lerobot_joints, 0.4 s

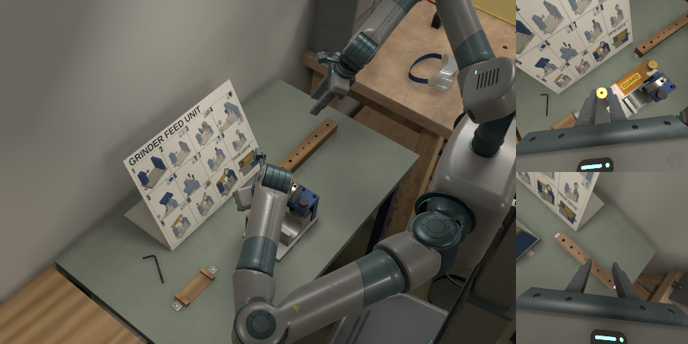R joints 126 45 -122 133 -100 65 63, 542 -206 188, 39 3 -92, 39 -91 14, 49. L joints 83 61 -73 134 -101 77 35, 533 219 175, 38 -29 -88, -62 -79 -1, 24. Torso joints 725. Camera 72 1131 1487, 28 -59 -76, -88 -48 4
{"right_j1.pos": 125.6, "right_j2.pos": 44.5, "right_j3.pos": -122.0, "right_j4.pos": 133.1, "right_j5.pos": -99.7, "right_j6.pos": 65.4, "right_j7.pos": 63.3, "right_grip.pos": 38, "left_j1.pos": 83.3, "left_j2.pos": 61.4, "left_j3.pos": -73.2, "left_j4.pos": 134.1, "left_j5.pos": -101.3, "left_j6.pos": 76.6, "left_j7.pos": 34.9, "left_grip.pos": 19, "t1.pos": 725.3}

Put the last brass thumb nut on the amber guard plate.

{"right_j1.pos": 125.6, "right_j2.pos": 44.6, "right_j3.pos": -122.0, "right_j4.pos": 133.1, "right_j5.pos": -99.7, "right_j6.pos": 65.4, "right_j7.pos": 63.4, "right_grip.pos": 38, "left_j1.pos": 80.1, "left_j2.pos": 61.0, "left_j3.pos": -74.5, "left_j4.pos": 137.2, "left_j5.pos": -104.8, "left_j6.pos": 75.1, "left_j7.pos": 36.7, "left_grip.pos": 0, "t1.pos": 725.3}
